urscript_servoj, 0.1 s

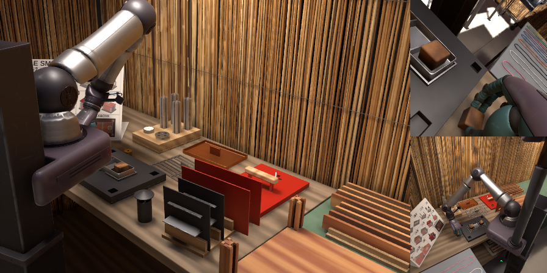R joints 5 68 43 90 -21 66 -132, 387 196 34, 0 0 -100, -99 12 0, 28, tips 15 24 124, 24 67 126, 6 67 125, -10 40 65, -21 39 59. Torso joints 785. Base. Camera -674 -709 654, 84 38 -39, 41 -91 2
servoj([0.0932, 1.1845, 0.7418, 1.5790, -0.3745, 1.1596, -2.3019])
rq_move(180)
set_thumb([0.015, 0.024, 0.124])
set_index([0.024, 0.067, 0.126])
set_middle([0.006, 0.067, 0.125])
set_ring([-0.010, 0.040, 0.065])
set_little([-0.021, 0.039, 0.059])
set_torso([0.785])
set_base([0.000, 0.000, 0.0000])

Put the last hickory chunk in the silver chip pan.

servoj([0.0967, 1.1741, 0.7466, 1.5838, -0.3704, 1.1655, -2.3004])
rq_move(221)
set_thumb([0.016, 0.038, 0.121])
set_index([0.023, 0.060, 0.124])
set_middle([0.006, 0.063, 0.124])
set_ring([-0.010, 0.040, 0.062])
set_little([-0.020, 0.039, 0.056])
